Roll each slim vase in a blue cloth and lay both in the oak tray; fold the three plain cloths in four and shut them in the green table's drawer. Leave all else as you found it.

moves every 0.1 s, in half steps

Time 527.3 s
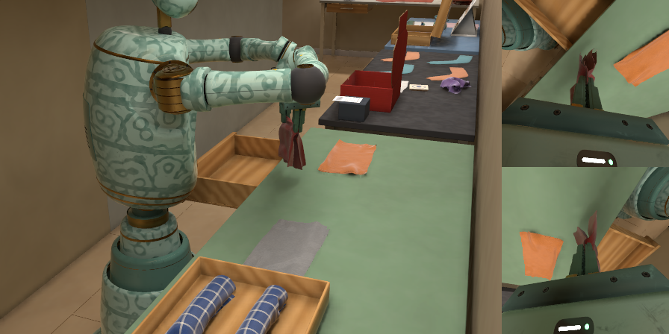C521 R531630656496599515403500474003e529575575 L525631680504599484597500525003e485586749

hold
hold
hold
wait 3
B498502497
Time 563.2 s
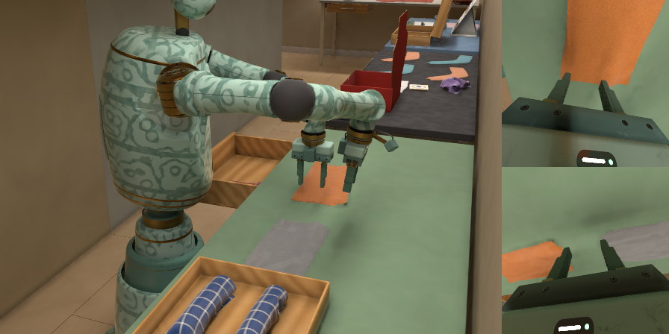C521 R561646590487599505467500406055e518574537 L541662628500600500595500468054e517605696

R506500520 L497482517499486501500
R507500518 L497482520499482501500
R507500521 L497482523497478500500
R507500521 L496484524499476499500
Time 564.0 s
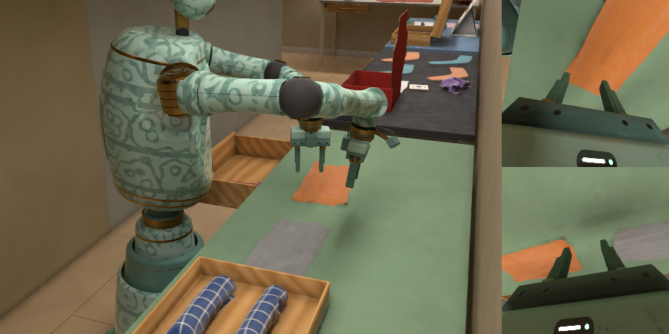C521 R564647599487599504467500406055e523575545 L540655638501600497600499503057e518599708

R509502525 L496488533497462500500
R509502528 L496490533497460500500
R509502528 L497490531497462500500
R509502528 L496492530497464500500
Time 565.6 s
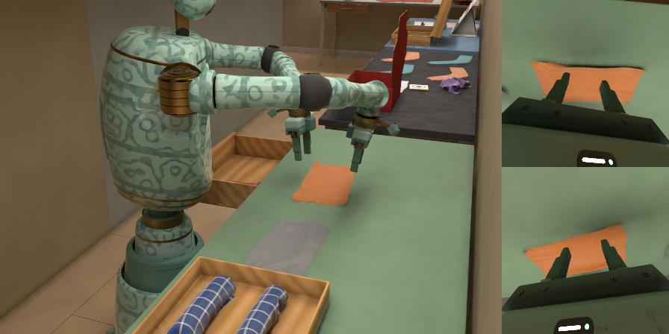C521 R574652640486599504467499406058e533582585 L538653660511599494546500589057e514592732

R507508555 L496502513499476499500
R506504540 L496500510499482499500
R503502523 L497500506
R501500507500500497500
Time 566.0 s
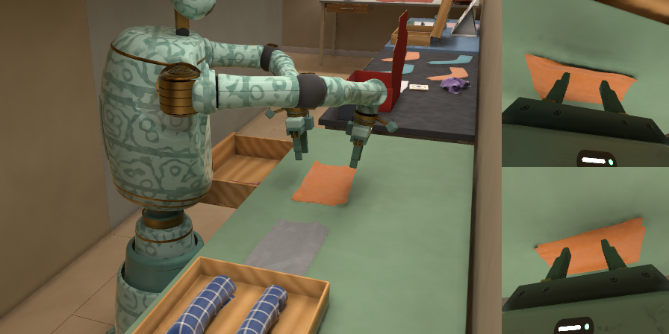C521 R575653649486599505467500406058e532585596 L537653662513599495533501594057e513591734

hold
hold
hold
R499498501
R496506501 L503506497501498499500
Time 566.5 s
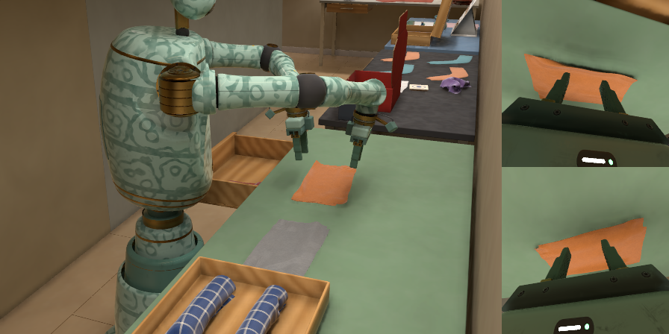C521 R575653649487599505467500406058e532585596 L537653662513599495533500594057e513591734

R492518503 L508518494
R486530503501498501500 L516532490500498500500
R484538504 L520542489499498499500
R482542504501498501500 L521544487
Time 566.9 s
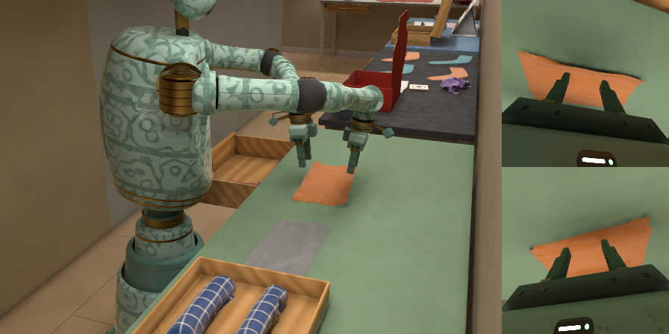C521 R573659650486599505468500405058e532588596 L540660661513599496532500595057e514595731

R480542506501496501500 L521544487500496497500
R482538504 L521540487
R484532504500498500500 L517534489499498499500
R489522503 L510522493
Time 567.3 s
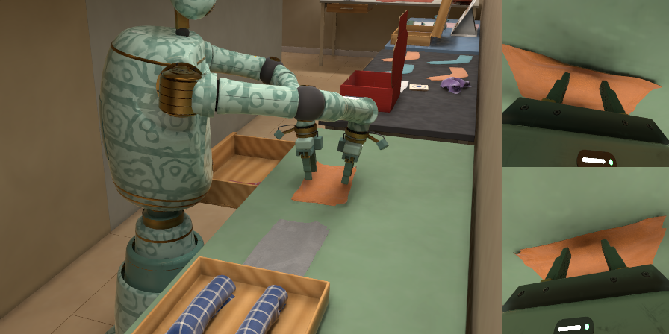C521 R569668651485599505469500405058e531593595 L545669658514599496530500595057e514601727

hold
L500500500
hold
hold
R500506500 L500506500
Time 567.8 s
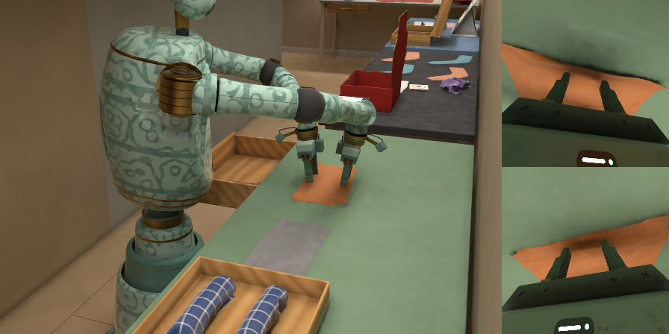C521 R569669651486599505470500405058e531593596 L545670658515599495530500595057e514602727

R500514500 L500512500
R499516499 L500516500
R499514499501500501500 L499514499
L497508500
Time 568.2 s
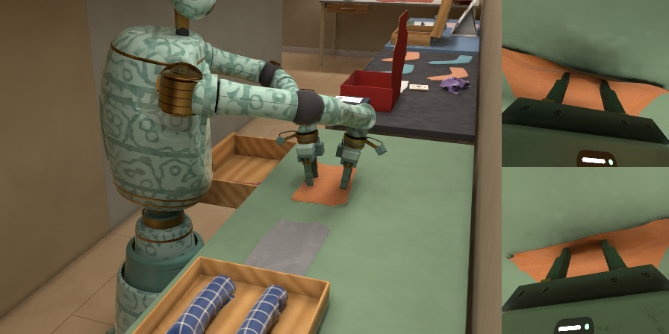C521 R569671651485599505470501405058e531595596 L546673658515599496530500595057e513604726

R499508499
hold
hold
R499506499500500500492 L500504500500498500494
R499506499500500500490 L500504500500498500490
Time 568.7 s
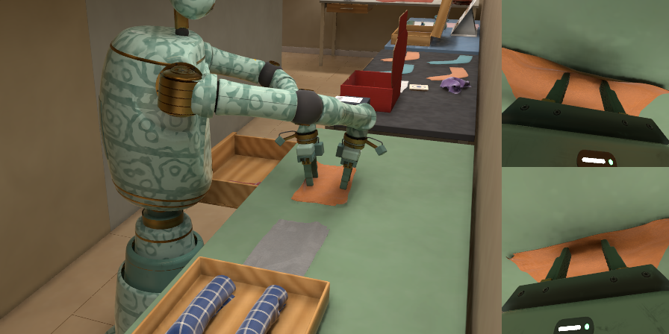C521 R568671651485599505470500405050e531595597 L546673658515599496530500596055e513604726

R500506500500500500493 L499504501500500500490
L499504501500500500496
hold
hold
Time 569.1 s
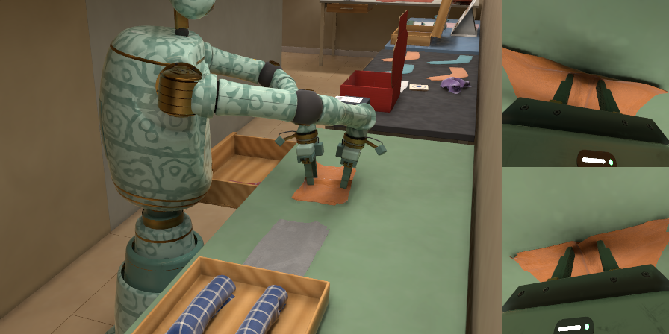C521 R569671651485599505470500405043e531595597 L545673658515599496529500596043e513604726

R499504499500500500492 L499506499500500500492
hold
hold
R500506500501498501492 L499504501500500500493
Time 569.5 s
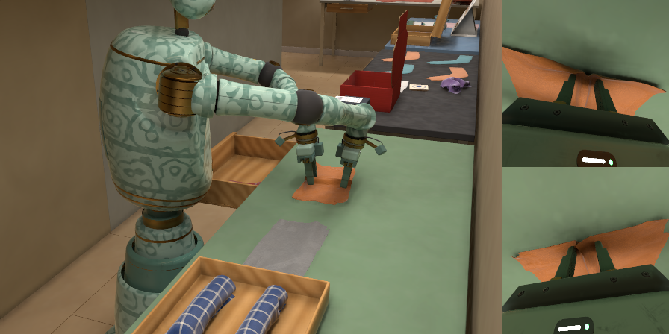C521 R568671651485599505470500405036e531595596 L545673658516599496529500596036e513604726

hold
R500506500500500500500
hold
R500506497500500500493 L500506500500500500492
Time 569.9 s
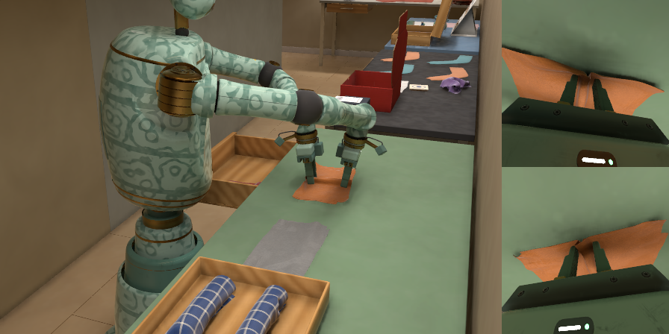C521 R569671651485599505470501405022e531595597 L545673658516599495529500596021e513604726

hold
hold
R500506500
R500506500500500500492 L499506501500500503492
hold
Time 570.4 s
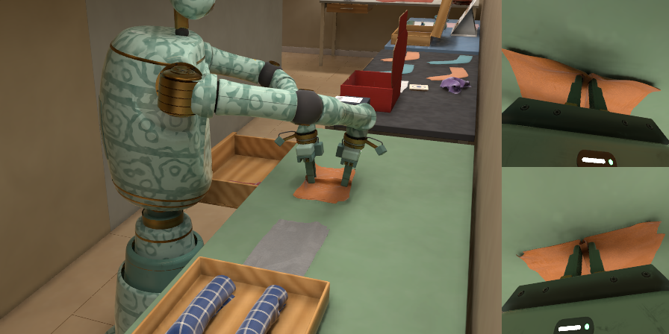C521 R569671651485599505470501405014e531595597 L545673658515599495529500596014e513604726

L500504500500500500500
hold
R499506499500500500494 L500506500500500500494
hold
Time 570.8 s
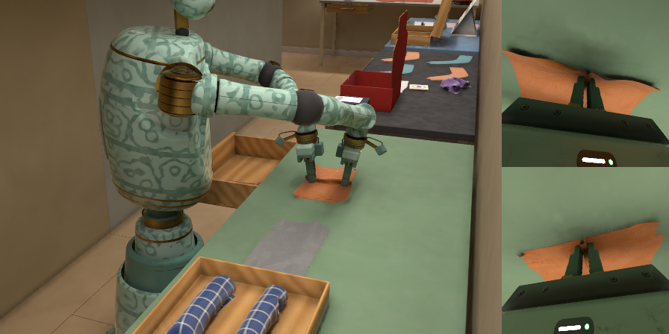C521 R569671651485599505470501404012e531595596 L545673658515599495529500596008e513604726

hold
hold
R500506497499500501494
hold
hold
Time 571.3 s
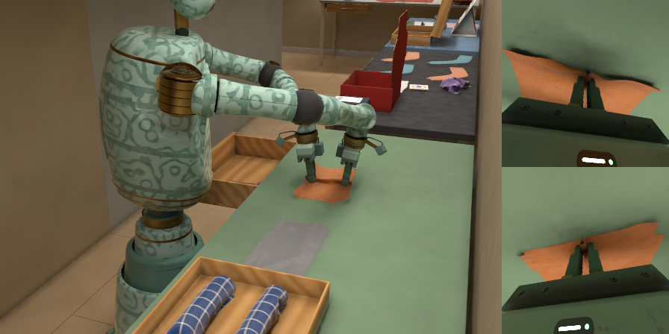C521 R569671651485599505471500404012e531595597 L545673658515599495529500596008e513604726

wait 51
R499500499 L499500501
R499494499 L499494501
R501488499 L500488500
R500482500 L499482499500500500495
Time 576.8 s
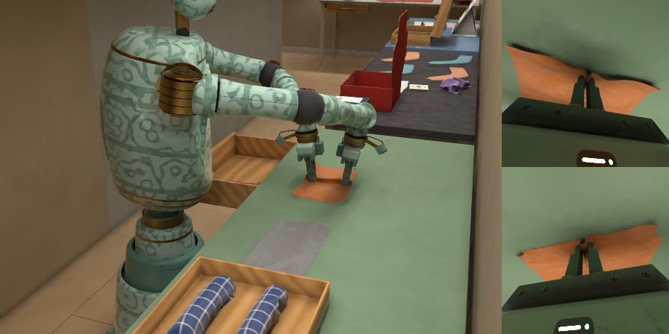C521 R569670651485599505470500404012e531594596 L546672658515599495529500596006e514603727

R499480499 L497480500
R499482499 L499480501
R500482500 L500482500
R499482501 L499484499
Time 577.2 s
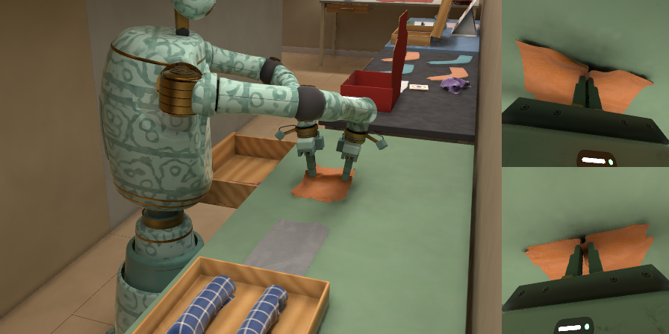C521 R569666651485599505470500404012e531592595 L546668658515599495529500596003e514601727

R500484500 L497484500
R500490500 L497488500
R500494500
L499498499
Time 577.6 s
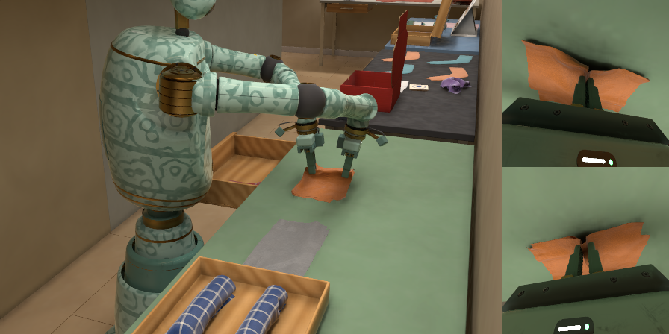C521 R569664651485599505470500404012e532591595 L545665658515599495529500596003e514599727

hold
hold
R500492500 L499494501
R500486500 L499486501
R500478500 L497480500
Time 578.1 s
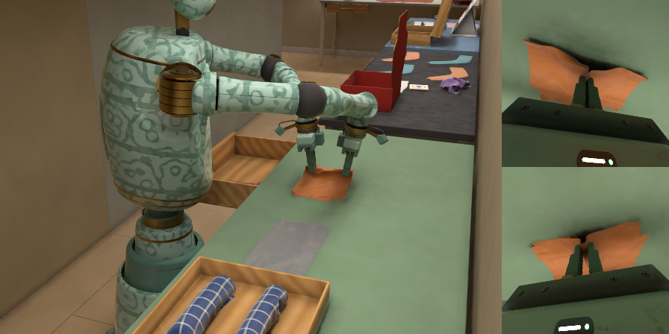C521 R569663651485599505470500404012e532590595 L545664658515599495529500596003e515598728

R499476499 L497476500
R499474499 L497474500500502500500
R500474500 L497474500
R500474500501502499500 L499476501
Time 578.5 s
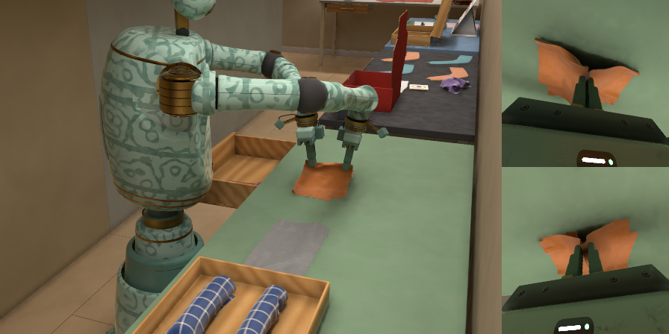C521 R569657651485599505470500404012e532586593 L545659658515599495530500595003e515595728

R501476499 L499476501
R501480499 L497480500
R500484500 L497484500
R500490500
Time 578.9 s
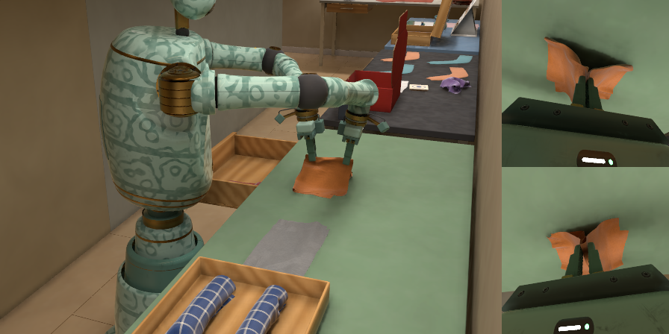C521 R569653651486599506470501405012e533584592 L545654658515599495530500595003e515592729

hold
hold
R501500499500500500500
hold
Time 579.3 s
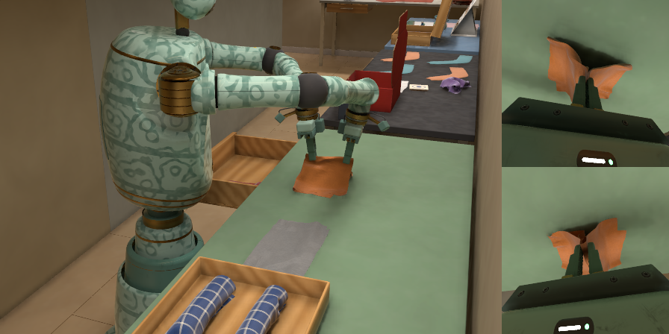C521 R569653651485599506470501405011e533583592 L545654658515599495530500595003e515592729

hold
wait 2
R497506500 L499504499
R497512500 L499510499
R500516500 L499516499
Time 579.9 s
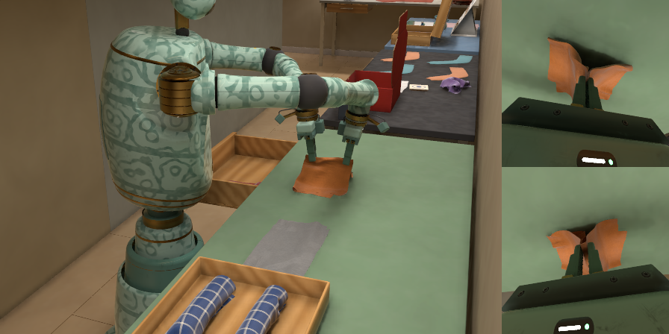C521 R569654651485599506470501405011e532584592 L545655658515599495530500595003e515593728

R500520500 L499520499
R499522499 L497522500
R499522499 L497522500
R500522500 L500522500
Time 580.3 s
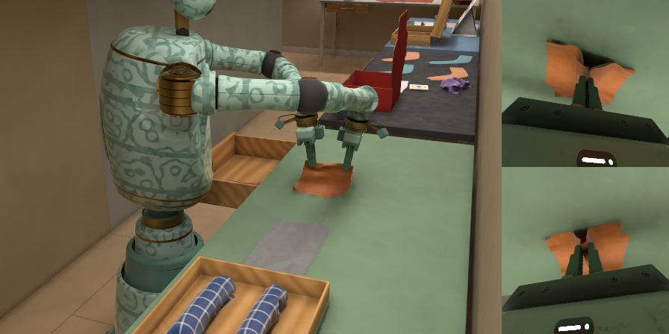C521 R569659650485599506470501405011e532587593 L545660658515599495530500595003e515596728

R499524501 L500522500
R499522501 L499522499
R500518500 L499518499
R499514499 L500514500
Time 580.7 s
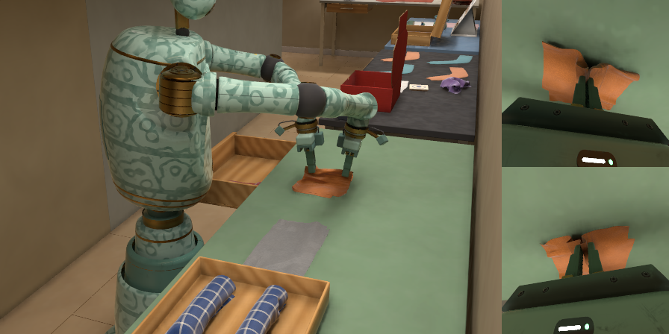C521 R569664651485599506470501405011e532590594 L545665658515599495530500595003e514599727

R499512499 L500512500
hold
hold
hold
hold
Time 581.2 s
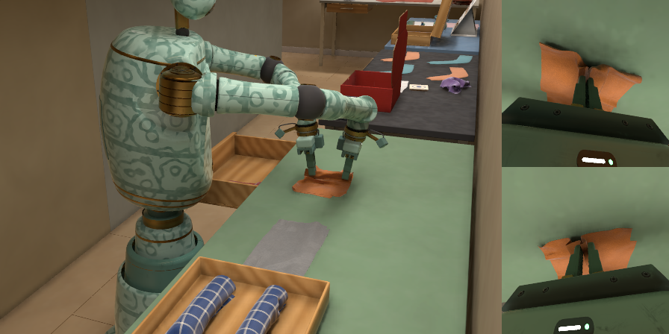C521 R569665651485599506470501405011e532591594 L545666658515599495530500595003e514600727

R499500501500500500505 L497500500500500500510
L497498500500500500505
R499498501500500500510 L500498500500500500504
L500498500
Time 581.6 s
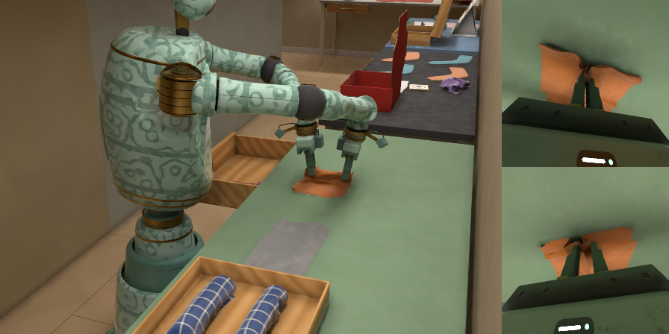C521 R569665651485599506470501405022e532591595 L545666658515599495530500595007e514600727

R499498501500500500490
R497498500500500500490
hold
L500498500
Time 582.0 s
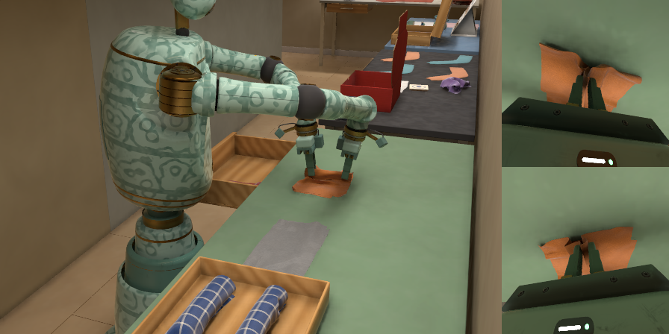C521 R569665651485599506470501405013e532591594 L545666658515599495530500595011e514600727

R500498500500500500508 L500498500500500500506
hold
hold
hold
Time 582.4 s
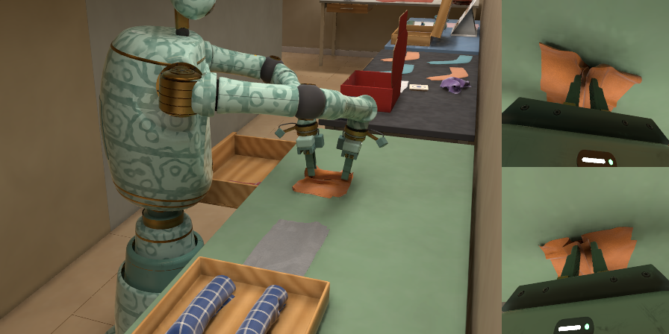C521 R569665651485599506470501405021e532591595 L545666658515599495530500595017e514600727

R499498499500500500506 L499498499500500500505
R500496500 L499496501
R500492500 L499492501
R500478500 L497478503
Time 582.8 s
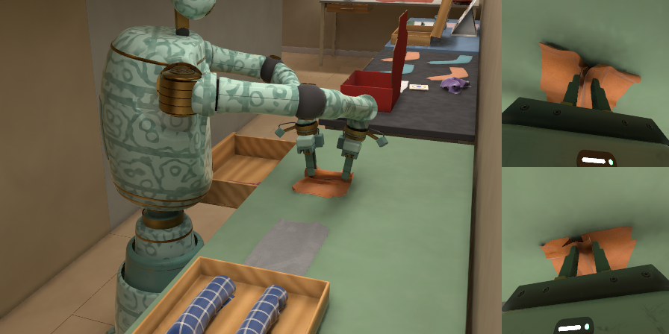C521 R569664651485599506470501405027e532591594 L545666658515599495530500595022e514599727

R500466497499502501500 L497466503500502500500
R501464496500504500500 L497464506500504500500
R499470493501506499495 L499470510499506501497
R490484479506504494500 L511484525494504506497
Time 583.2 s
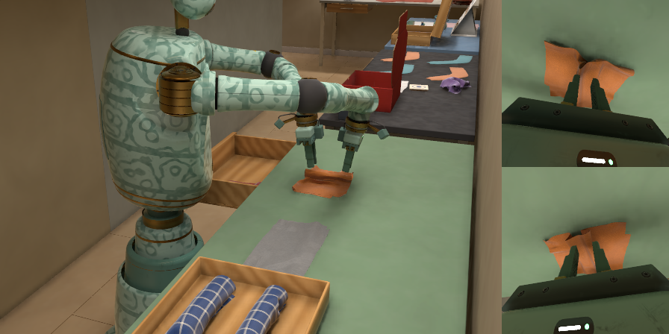C521 R569658650486599506467501405022e532587592 L545659659515599494533501595019e514595730

R479494462510502490495 L524494541489502511500
R467498451516500487500 L533500552484500516497
R460498449518500484495 L537500554484500516493
R459500465514502486500 L537502540486502514500
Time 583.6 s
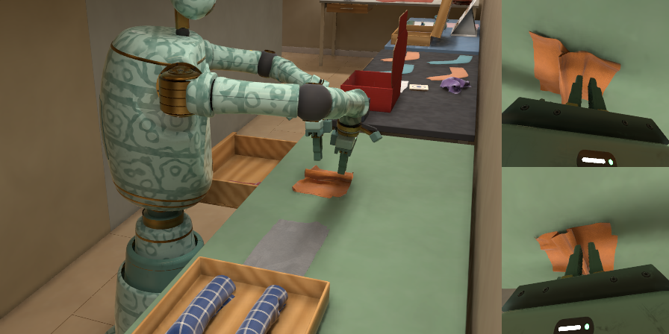C521 R563657640496599516467514407012e532585570 L551658670505599484533514594012e510597738

R462504485508502489496 L534504523492502511496
R459512499504500490500e493500470 L535512510497502511500
R455520503503500492493e494502480 L537518503499502510493
R458522506504502493500 L533522499499500507500
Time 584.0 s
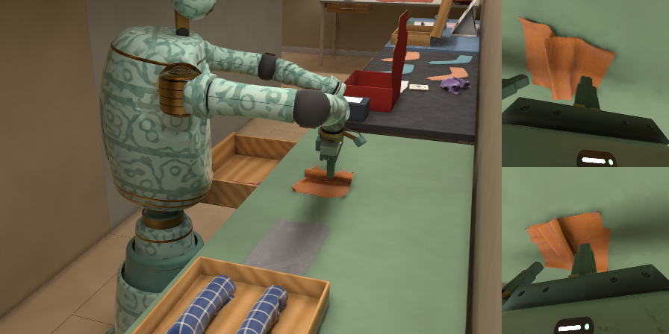C521 R555660639504598520468520408000e530586561 L559661673496598479533521592000e511599735

R462524507503502494500 L527524499500500506500
R475526506500500497500 L517524497
R489524503 L508522497499500501500
R497522500 L503520500
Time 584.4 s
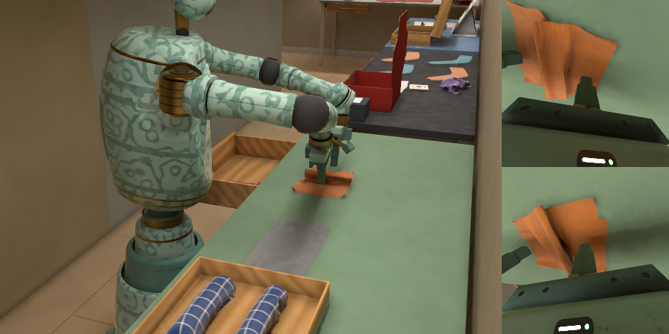C521 R550665640507597521468522408000e530589561 L563666672492597479532523592000e513602729

R497518500 L499518501
R500510500 L499510501501500499500
R500502500
L499500499
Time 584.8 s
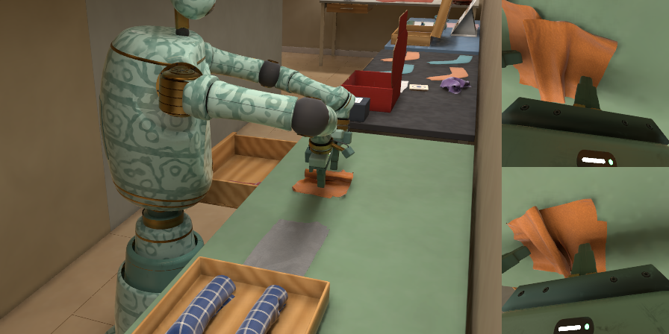C521 R550668640507597521468522408000e530591561 L563669673492597479532522592000e513604729

hold
hold
L500498500
R499502499 L500500500
R499506499 L500504500
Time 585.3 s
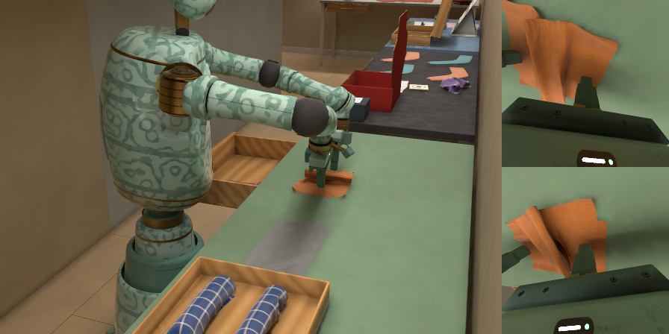C521 R550668639507597521468522408000e530591561 L563669672493598479532522592000e513604729

R497510500 L500510500
R497514500 L500514500
R499514499 L500514500
R500510500 L500512500
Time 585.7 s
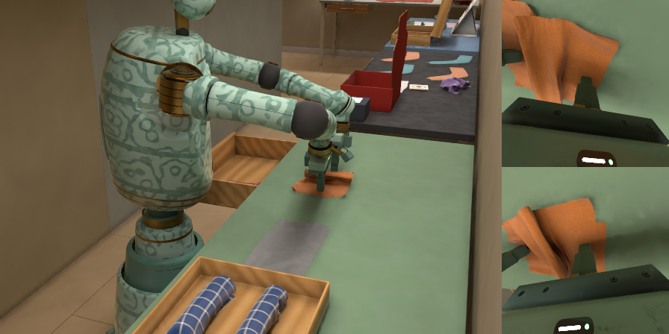C521 R549671639507598521467522408000e529592562 L564672673493598479532522592000e512605728

R500506500
L497502500
hold
hold
hold
